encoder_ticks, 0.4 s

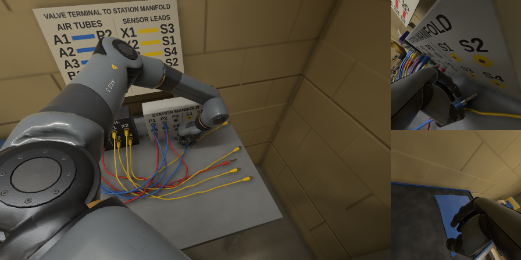R joints 101 128 -95 130 -108 103 -75, 348 -451 316, -1 1 -100, 3 -100 -1, 23, tips 17 27 123, 25 66 124, 6 66 125, -13 40 67. L joints 77 58 -109 75 -96 83 -33, 503 353 26, -5 -2 -100, 39 -92 0, 22, tips 17 -27 124, 25 -66 125, 6 -66 125, -13 -41 67. Torso joints 757. Base. Head 35 48. Camera 115 45 650, 55 38 -74, 57 -82 0
3200,3503,973,3525,818,3215,1190,23,17,27,123,25,66,124,6,66,125,-13,40,67,2923,2705,804,2897,954,2995,1674,22,17,-27,124,25,-66,125,6,-66,125,-13,-41,67,757,0,0,2048,2447,2595

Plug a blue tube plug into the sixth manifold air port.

3200,3499,972,3524,818,3216,1192,22,16,27,124,25,66,124,6,67,124,-13,40,67,2907,2685,804,2869,954,2986,1668,22,17,-27,124,25,-65,125,6,-65,124,-13,-41,66,757,0,0,2048,2446,2595
